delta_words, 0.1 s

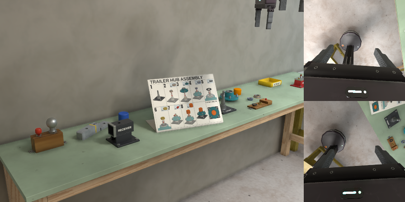R 497 120 1450, 0 100 0, -9 0 100, 110. L 423 28 991, 0 100 0, -9 0 100, 110. Base. Camera 658, 0 31 95, 100 0 0

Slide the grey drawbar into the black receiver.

R right 1 up 1 tipaway 0 L right 1 up 1 tipaway 0 B503500498
